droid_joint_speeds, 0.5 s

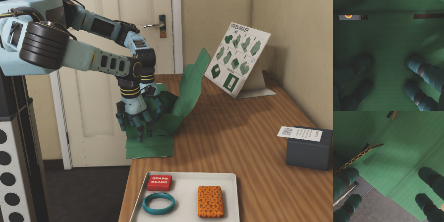R joints 94 61 -118 124 -98 57 -71, 375 -177 54, 2 21 -98, 69 -71 -14, 69, tips 18 -42 131, 19 43 131, -19 42 131, -19 -43 131. L joints 63 28 -88 103 -115 85 78, 398 51 18, 0 0 -100, 100 4 0, 42, tips 19 30 131, 19 -29 131, -19 -29 131, -19 29 131. Torso joints 721. Base. Camera 530 -1318 534, -4 94 -34, 100 3 -5

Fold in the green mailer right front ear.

[-0.13, -0.36, 0.05, -0.05, -0.29, -0.07, 1.18, 0.37, 0.002, -0.002, -0.002, 0.000, 0.000, 0.000, 0.000, 0.000, 0.000, 0.000, 0.000, 0.000, 0.00, 0.00, 0.00, 0.00, 0.00, 0.00, 0.00, 0.52, 0.000, 0.000, 0.000, 0.000, -0.002, 0.001, 0.000, -0.002, 0.001, 0.000, 0.000, 0.000, 0.002, 0.000, 0.000, 0.000]
